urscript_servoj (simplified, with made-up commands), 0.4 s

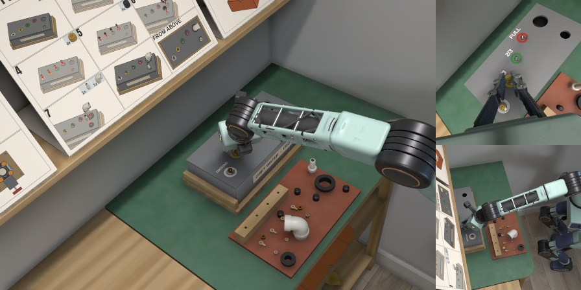R joints -55 43 -35 74 -1 46 49, 661 291 919, 51 -15 -85, -27 -96 1, 17. Torso joints 229. Base. Camera -160 704 1871, 64 -28 -71, -49 -87 -10
servoj([-0.9532, 0.7563, -0.6028, 1.2911, -0.0194, 0.7967, 0.8522])
rq_move(223)
set_torso([0.229])
set_base([0.000, 0.000, 0.0000])

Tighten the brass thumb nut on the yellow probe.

servoj([-0.5249, 0.5642, -0.1216, 1.4996, 0.0872, 0.5251, -0.0325])
set_base([0.000, 0.000, -0.0001])
